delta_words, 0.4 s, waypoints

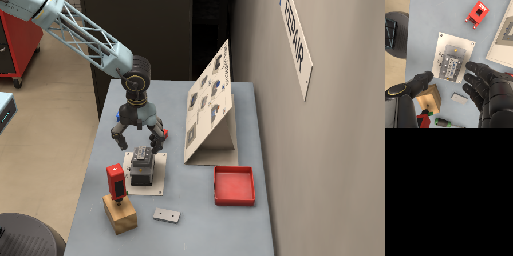R -161 1036 1113, -4 100 4, 98 3 17, 72, tips 0 -49 175, 30 47 178, 0 46 178, -30 47 178. Base. Camera 1186, 1 66 75, 100 -1 0

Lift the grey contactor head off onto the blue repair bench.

R right 6 down 40 away 9 tipnear 2 cw 11 tipright 2t500500500i500501500m500500500r500501500 B500500500
